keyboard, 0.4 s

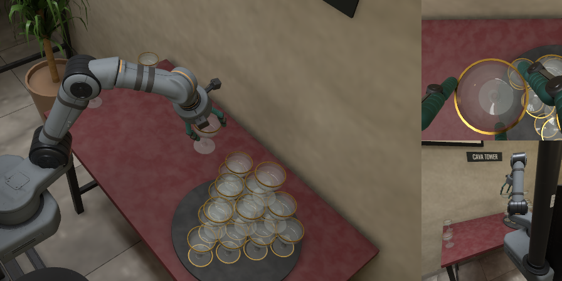R 70 1063 1011, 30 87 39, 95 -25 -16, 91. Base. Camera 1416, 6 75 66, 100 -8 0

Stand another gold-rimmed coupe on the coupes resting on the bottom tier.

> d60 r23 s74 e4 x14
